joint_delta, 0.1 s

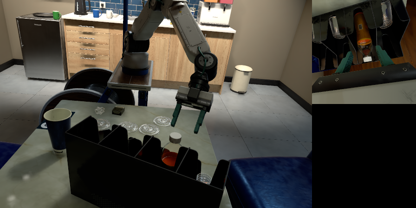R joints 66 47 75 -63 39 -89, 464 -852 199, -30 -70 -65, 92 -39 -1, 64. Camera 355 -1478 576, 2 90 -44, 100 2 8

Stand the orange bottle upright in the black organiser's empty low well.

done
